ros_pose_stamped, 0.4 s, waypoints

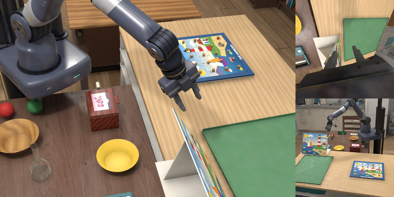R 650 197 246, 28 33 -90, 14 92 38, 50. Base. Camera 1191 -486 1011, -55 51 -66, 66 75 3
pose: {position: {x: 0.6504, y: 0.1965, z: 0.2464}, orientation: {x: 0.096, y: 0.971, z: 0.182, w: 0.126}}
gripper: {position: 0.0498}
base: {forward: 0.0000, left: 0.0000, turn_left: 0.000}

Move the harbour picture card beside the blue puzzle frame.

pose: {position: {x: 0.7580, y: 0.0765, z: 0.2759}, orientation: {x: 0.244, y: 0.929, z: 0.199, w: 0.194}}
